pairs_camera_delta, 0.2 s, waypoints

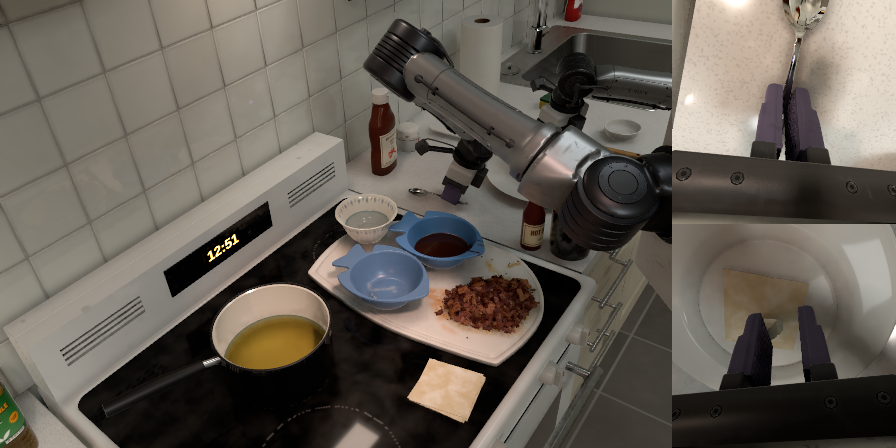R 486 -180 1350, -1 70 72, 85 -37 38, 25. L 256 -64 1336, -21 69 69, 45 -56 70, 7. Base. Camera 1677, -10 -81 -58

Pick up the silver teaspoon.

R: position x=+0 y=+0 z=+0 rotation rx=+0.0 ry=+0.4 rz=+0.3 | L: position x=+0 y=-6 z=-5 grip=-7 | base forward=+0 left=+0 turn_left=+0.0
